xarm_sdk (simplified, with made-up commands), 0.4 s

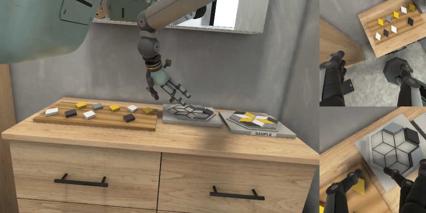R 677 -259 81, 39 -31 -87, -55 -84 5, 52, tips 0 -36 145, 23 102 129, 0 34 146, -23 103 129. L 425 264 333, 41 -13 -90, -51 -85 -11, 126, tips 0 76 145, 23 -74 147, 0 -74 147, -23 -74 147. Base. Camera -208 -209 315, 96 -4 -29, -2 -100 7
right.set_servo_cartesian([676.5, -258.7, 81.3, 176.7, -29.5, -31.7])
right.set_gripper_position(348)
right.move_thumb(0.0, -35.6, 144.7)
right.move_index(23.0, 102.5, 128.9)
right.move_middle(0.0, 33.8, 146.4)
right.move_ring(-23.0, 103.1, 128.7)
left.set_servo_cartesian([425.5, 264.4, 333.4, -173.3, -24.7, -33.7])
left.set_gripper_position(850)
left.move_thumb(0.0, 75.7, 144.9)
left.move_index(23.0, -74.1, 146.5)
left.move_middle(0.0, -74.1, 146.5)
left.move_ring(-23.0, -74.1, 146.5)
base.move(0.0, 0.0, 0.0)

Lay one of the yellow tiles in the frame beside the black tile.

right.set_servo_cartesian([672.1, -200.2, 66.2, 178.0, -30.1, -32.3])
right.set_gripper_position(351)
right.move_thumb(0.0, -35.5, 144.7)
right.move_index(23.0, 101.9, 129.5)
right.move_middle(0.0, 33.5, 146.0)
right.move_ring(-23.0, 103.4, 128.7)
left.set_servo_cartesian([425.4, 265.1, 333.2, -173.3, -24.8, -33.7])
base.move(0.0, -0.1, 0.0)
